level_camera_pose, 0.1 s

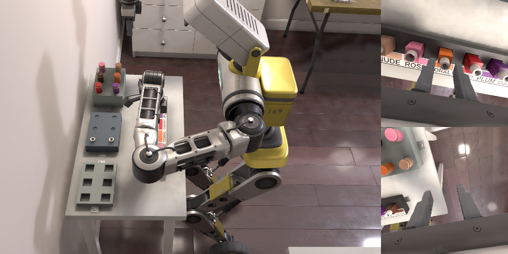R -160 948 1277, 0 100 0, -3 0 100, 40. L -49 1058 892, 0 100 0, -3 0 100, 30. Base. Camera 1153, 6 76 64, 100 -8 0
R460737569500600500497500600040 L488765473500600500497500600030 B500500500

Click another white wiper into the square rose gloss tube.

L483763472
